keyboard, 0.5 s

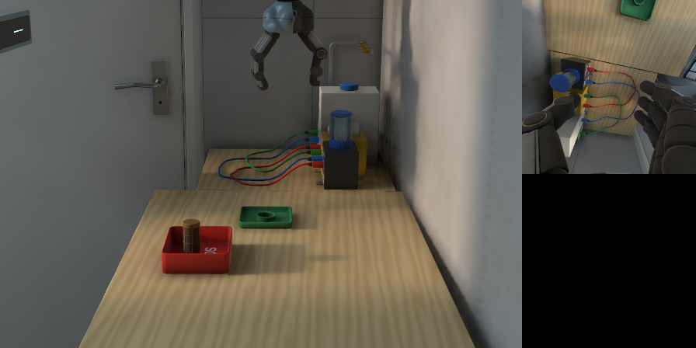R 63 325 1988, 1 100 1, -99 1 -13, 101, tips 0 -62 176, 30 60 178, 0 62 178, -30 60 178. Base. Camera 585, 0 27 96, 100 0 0

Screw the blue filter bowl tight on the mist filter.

> a2 s1 x1
